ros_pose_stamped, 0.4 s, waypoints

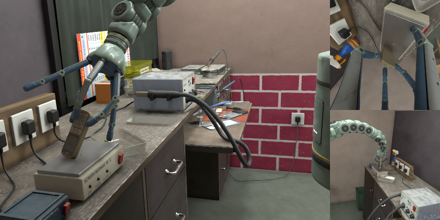R 674 331 153, 22 63 -74, -82 53 21, 42, tips 0 -28 191, 109 -35 186, 18 25 191, -14 19 190, -122 -40 179. Camera 239 988 361, 31 -92 -25, -95 -31 -5
pose: {position: {x: 0.6744, y: 0.3306, z: 0.1529}, orientation: {x: -0.414, y: 0.836, z: 0.252, w: 0.259}}
gripper: {position: 0.0422}
thumb: {thumb_x: 0.0000, thumb_y: -0.0279, thumb_z: 0.1913}
index: {index_x: 0.1092, index_y: -0.0355, index_z: 0.1861}
middle: {middle_x: 0.0179, middle_y: 0.0246, middle_z: 0.1910}
ring: {ring_x: -0.0139, ring_y: 0.0191, ring_z: 0.1896}
little: {little_x: -0.1223, little_y: -0.0397, little_z: 0.1793}

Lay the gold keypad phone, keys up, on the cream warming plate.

pose: {position: {x: 0.6688, y: 0.3101, z: 0.1315}, orientation: {x: -0.437, y: 0.845, z: 0.220, w: 0.217}}
gripper: {position: 0.0277}
thumb: {thumb_x: 0.0000, thumb_y: -0.0223, thumb_z: 0.1902}
index: {index_x: 0.1091, index_y: -0.0357, index_z: 0.1861}
middle: {middle_x: 0.0089, middle_y: 0.0196, middle_z: 0.1891}
ring: {ring_x: -0.0138, ring_y: 0.0188, ring_z: 0.1896}
little: {little_x: -0.1227, little_y: -0.0395, little_z: 0.1786}
